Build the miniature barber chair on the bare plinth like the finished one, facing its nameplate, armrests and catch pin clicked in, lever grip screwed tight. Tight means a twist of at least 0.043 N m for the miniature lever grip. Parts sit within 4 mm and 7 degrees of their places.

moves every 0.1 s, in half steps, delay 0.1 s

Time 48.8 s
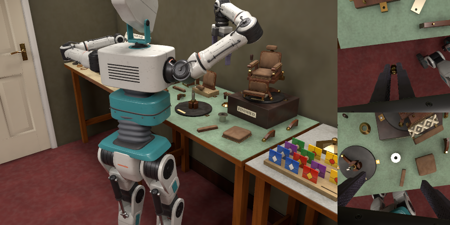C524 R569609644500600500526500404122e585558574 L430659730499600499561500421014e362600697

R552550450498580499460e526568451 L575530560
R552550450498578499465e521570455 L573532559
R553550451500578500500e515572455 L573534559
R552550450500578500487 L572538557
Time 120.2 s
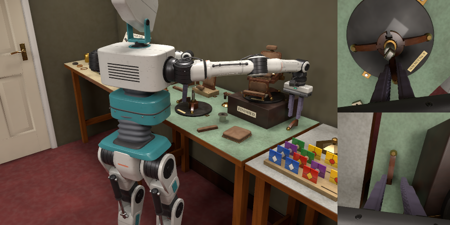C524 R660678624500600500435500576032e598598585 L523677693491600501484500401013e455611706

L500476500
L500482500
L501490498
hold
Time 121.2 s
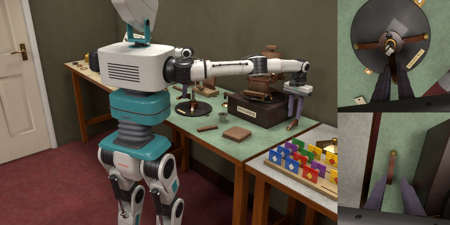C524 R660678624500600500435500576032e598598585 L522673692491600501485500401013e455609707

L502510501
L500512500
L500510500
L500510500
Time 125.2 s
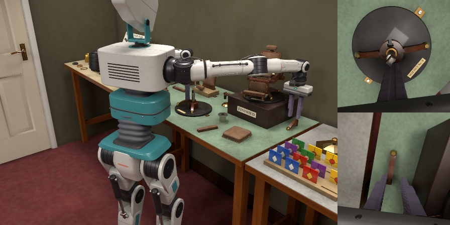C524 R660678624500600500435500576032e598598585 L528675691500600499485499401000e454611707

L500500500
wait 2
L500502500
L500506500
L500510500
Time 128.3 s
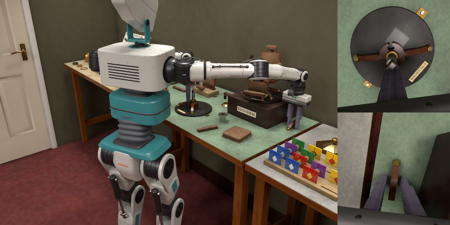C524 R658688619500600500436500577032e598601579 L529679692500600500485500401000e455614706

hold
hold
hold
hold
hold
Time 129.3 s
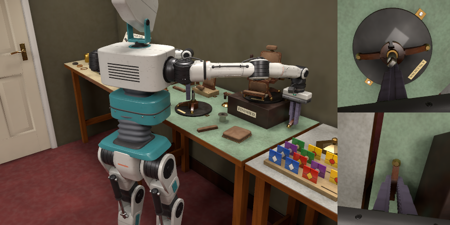C524 R658683619500600500436500577013e598600578 L528674692500600500485499401000e455612706

R476398500499488502500 L498424499
R469398499500486503500 L496424505500500500523
R465402501499486502500 L479452530
R459406501499482502500 L460486558500500500540
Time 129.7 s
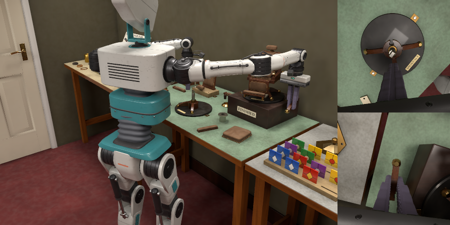C524 R653661619500600501430500571013e597593570 L528658692500600500485500401000e455603707

R446412504499476502500 L450518570500500500540
R434422503499472502500 L450536570500500500540
R419440504499464502500 L452544567502500501540
R408458508500458503500 L452544567502500501532
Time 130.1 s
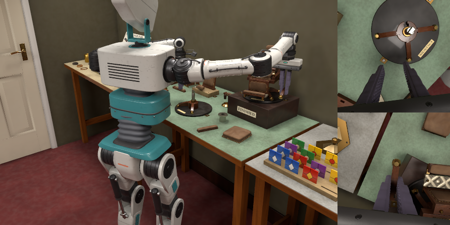C524 R640642620501600500417501556013e595590563 L517663707500600500485500401054e444605712

R400472511500454503500 L451546566e450512515
R396480516500452503500e493502478 L452544567
R395488520499450502500 L452542567
R397496527500448503500 L453542563
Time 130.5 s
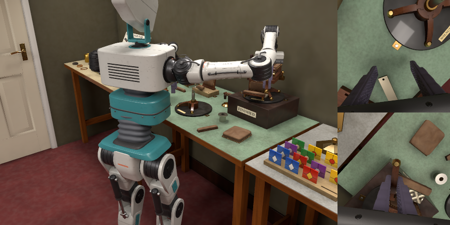C524 R619636623501600501403501524013e593592556 L507672722500600500485500401076e433608716

R397502533499448504500 L462536552
R399506540499448504500 L473526537
R403510548500446503500 L487512521
R406514553500446503500e507472543
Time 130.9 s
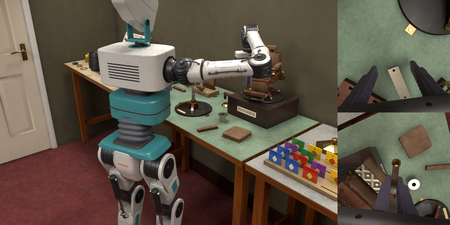C524 R597636631501600500401501485013e593591558 L500679732500600500485500401076e426612717

R411518560500448503500e506464553 L500500500
R417520565500448503500
R421520569500448503500
R426522576502448501500
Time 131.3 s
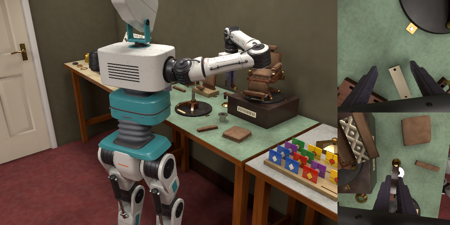C524 R579640644501600499415500448013e595584570 L499679733500600500485500401076e426612717

R430522580502450501500
R435520584500452503500
R439520585502452501500e482484596
R442520588502452501500e475488595
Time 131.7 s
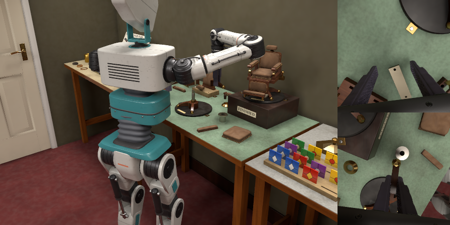C524 R564644662500600499440499420013e594579591 L499679733500600500485500401076e426612717

R447520589502454501500e471498594
R448524590502456501500e465504592
R453538581503458500500
R461556569503464500500
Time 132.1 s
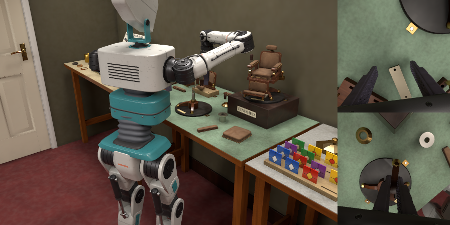C524 R552649681500600499472499404013e588578612 L499680733500600500485500401076e426612717

R479568543502480501500
R494576516502494501500
R502570501
R501560498
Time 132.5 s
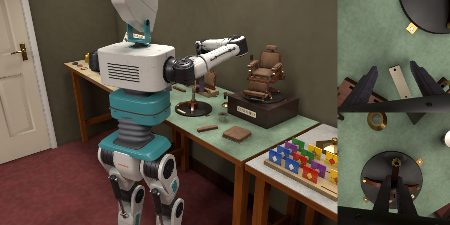C524 R548664688499600500485499401013e584584623 L500679733500600500485500401076e426612717

R500544500
R500532500
R500516500
hold
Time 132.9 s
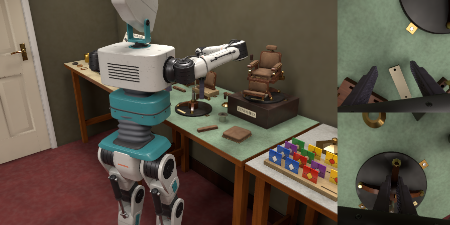C524 R548673688499600500484500401013e584590624 L499679733500600500485500401076e426612717

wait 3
R501502498
R501506498
R501510498
R500512500
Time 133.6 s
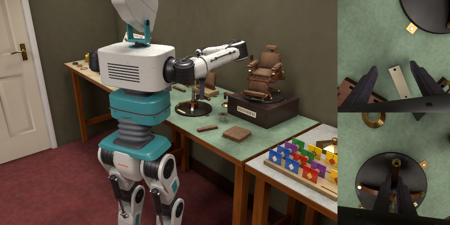C524 R549674688499600500484500401013e584590624 L499680733500600500485500401076e426612717

R500512500
R500512500
R500510500
R500510500
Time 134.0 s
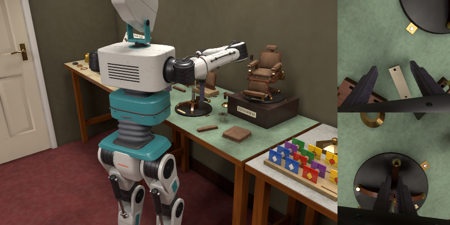C524 R549677688499600500484500401013e584591624 L499680733500600500485500401076e426612717

R500514500
R500518500e499498502
R500524500
R500492500e501502498
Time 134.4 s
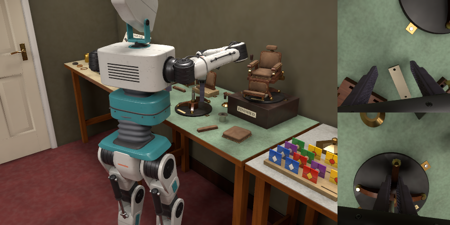C524 R549678688499600500484500401013e584592624 L499679732500600500485500401076e426612717

Re503502497
hold
hold
hold
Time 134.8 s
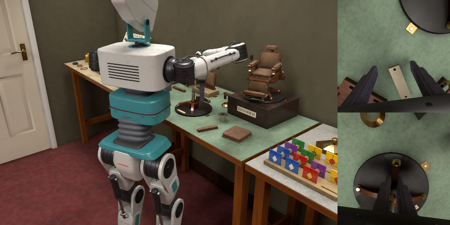C524 R549677688500600500484500401013e584592624 L499679732500600500485500401076e426612717

hold
R500488500
R500476500
R500480500
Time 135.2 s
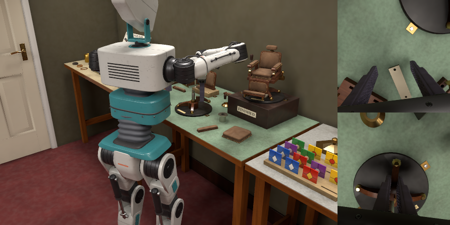C524 R549676688499600500484500401013e584592624 L499680733500600500485500401076e426612717

hold
hold
hold
R500504500500500497500
R502510501500500494500
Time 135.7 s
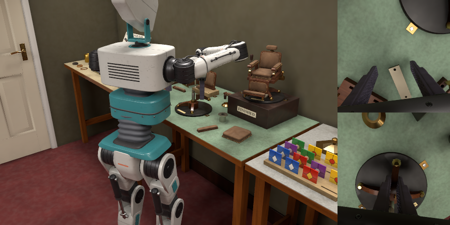C524 R549674688500600500484500401013e584591624 L499679733500600500485500401076e426612717

R503512500
R501512498
hold
R500502500
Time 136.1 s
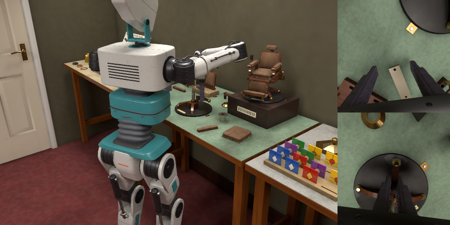C524 R549676688502600500484500401013e584591625 L499679733500600500485500401076e426612717

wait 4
R500502500
hold
R500504500
hold
R498506499
hold
R500508500
